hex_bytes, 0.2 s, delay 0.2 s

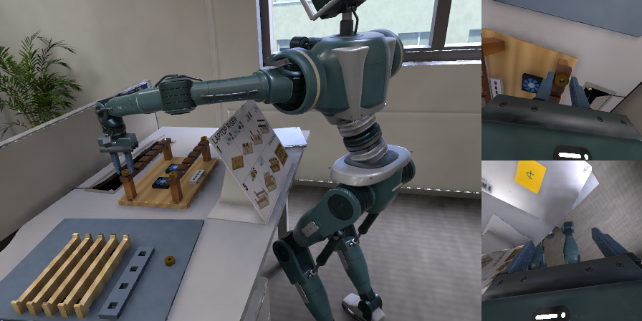R 213 396 1395, 0 100 0, 76 0 64, 110. L -423 478 1004, 0 100 0, -99 0 17, 32. Base. Camera 605, -4 43 90, 100 9 0

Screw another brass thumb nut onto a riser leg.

8008008008008008000007FA7FE8008098077DEDA2800800800
